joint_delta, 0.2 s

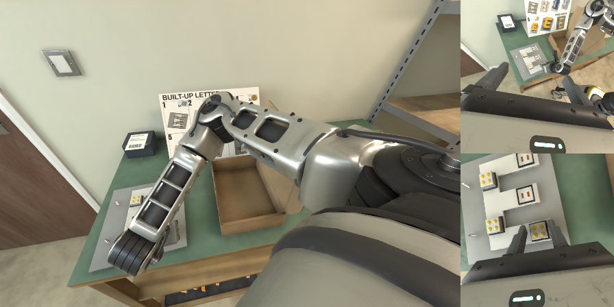R joints 83 13 -122 110 -134 88 140, 405 -83 39, 51 -29 -81, -49 -87 0, 44. L joints 58 49 -9 122 -77 97 -1, 381 171 420, 33 -70 -64, -91 -42 0, 110. Torso joints 463. Base. Head -44 40. Camera 101 -59 525, 55 -53 -65, -70 -72 0

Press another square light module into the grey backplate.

R499500500501501500501500 L499500500500500500500500
